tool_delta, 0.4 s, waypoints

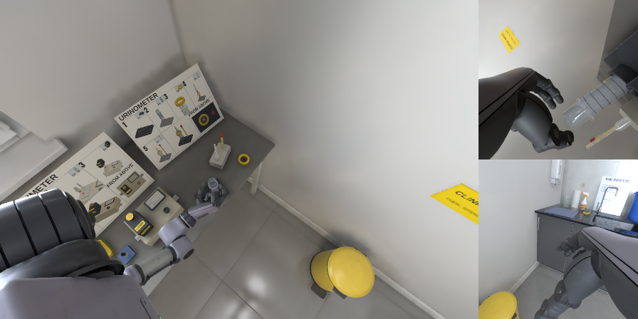R 302 709 -276, 40 84 36, 85 -19 -50, 96, tips 15 -12 123, 26 105 124, 5 106 125, -16 106 122, -40 102 103. L -103 829 292, 15 -3 99, -99 -5 15, 47, tips 15 -14 124, 23 -76 125, 5 -76 125, -11 -40 62, -27 -39 55. Base. Head 49 64. Camera 966, 0 90 44, 100 0 0

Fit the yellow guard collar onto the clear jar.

R500500500 L462511511509511477531t500515500i502483500m500481501r500500505l500501505 B500500500
